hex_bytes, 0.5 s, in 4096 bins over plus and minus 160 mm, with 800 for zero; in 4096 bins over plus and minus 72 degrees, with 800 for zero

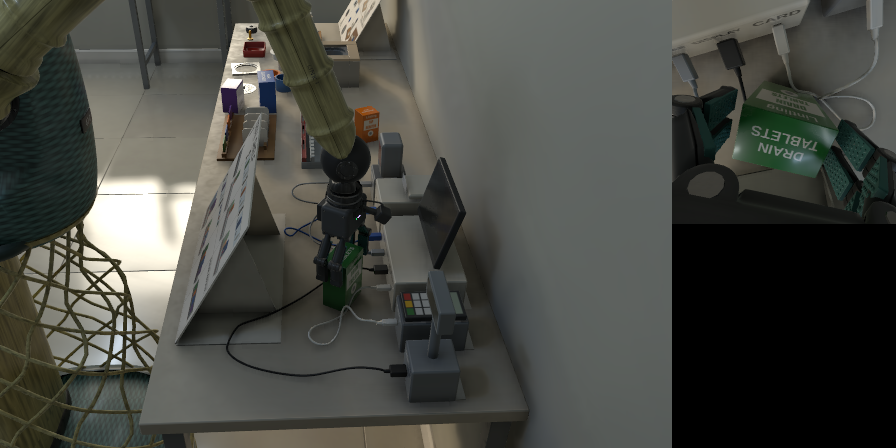R 22 764 951, 0 100 0, -47 0 -88, 98. Base. Camera 853, 1 58 82, 100 -1 0

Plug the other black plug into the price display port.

84389D45B800800800208800800800
